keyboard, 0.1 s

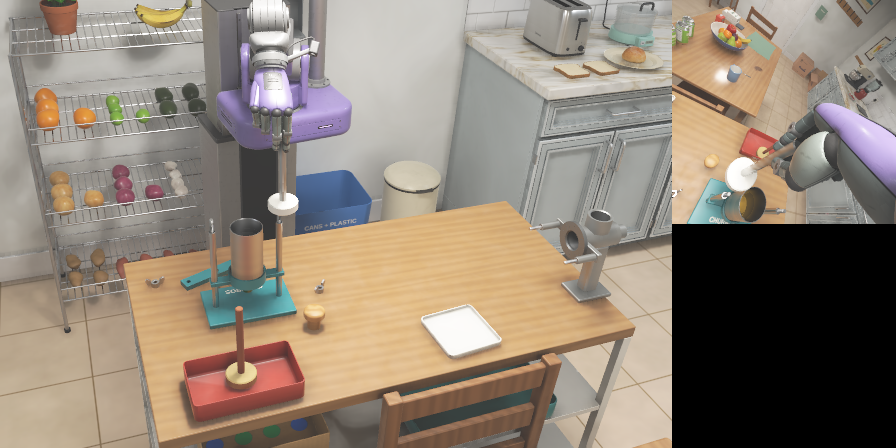R -74 630 1224, 1 100 0, 14 -1 -99, 2, tips 15 39 121, 23 61 122, 5 53 122, -8 28 64, -17 31 57. Base. Camera 1039, 3 55 83, 100 -5 0

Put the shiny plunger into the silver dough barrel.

> a17 f3 w2 x2
